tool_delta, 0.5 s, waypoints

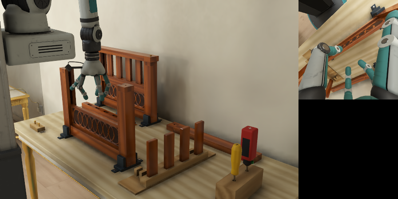R -236 404 1370, -1 100 -2, 74 2 68, 58, tips 0 -38 147, 113 -37 129, 22 30 147, -22 30 147, -113 -37 129. Base. Camera 650, 0 30 95, 100 1 0

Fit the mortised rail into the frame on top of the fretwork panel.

R544538399500500500501t500500500i501500499m500500500r500500500l499500499 B500500500
